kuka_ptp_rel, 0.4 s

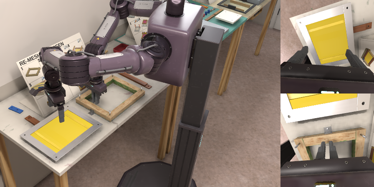R joints 86 -1 -115 89 -65 -4 -71, 384 59 70, 0 1 -100, 94 -33 0, 10. L joints 110 58 -126 106 -69 4 10, 451 306 166, 0 0 -100, 81 -59 0, 110. Torso joints 824. Base. Camera -221 1226 1131, 24 -76 -61, -93 -35 7

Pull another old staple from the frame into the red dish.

R: PTP_REL {A1 4.90, A2 12.79, A3 -2.50, A4 10.85, A5 2.05, A6 -0.02, A7 -3.11}
R: GRIP(0.0)
L: PTP_REL {A1 0.14, A2 0.02, A3 0.05, A4 0.07, A5 -0.15, A6 0.08, A7 0.05}
SET_torso({t1 -1.1})
